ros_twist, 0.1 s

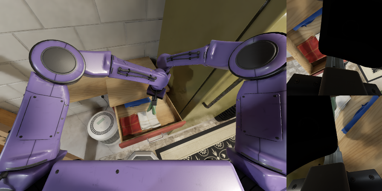R 564 -93 1022, 3 0 -100, 38 92 1, 3. L 460 -52 1018, 11 -3 -99, -38 -92 -1, 3. Base. Head 0 54. Camera 122 31 1532, 58 -2 -81, 0 -100 2

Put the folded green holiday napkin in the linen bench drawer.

right_twist: {linear: {x: 0.033, y: -0.060, z: -0.018}, angular: {x: -0.01, y: -0.03, z: -0.52}}
right_gripper: {position: 0.004}
left_twist: {linear: {x: 0.062, y: -0.003, z: -0.020}, angular: {x: 0.03, y: 0.02, z: -0.52}}
left_gripper: {position: 0.000}
cmd_vel: {linear: {x: 0.000, y: 0.000}, angular: {z: 0.00}}
head: {pan: 0.00, tilt: 0.00}
